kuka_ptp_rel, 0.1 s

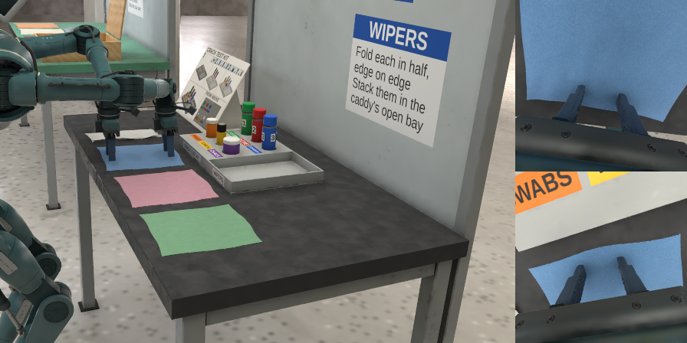R joints 88 9 -101 67 -91 77 -117, 548 -23 874, 7 0 -100, -8 -100 0, 50. L joints 99 11 -112 106 -87 69 -92, 361 -8 873, 0 0 -100, -9 -100 0, 50. Torso joints 376. Base. Camera -26 -1807 1500, 42 84 -35, 90 -43 5

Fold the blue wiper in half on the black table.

R: GRIP(46.0)
L: GRIP(45.2)
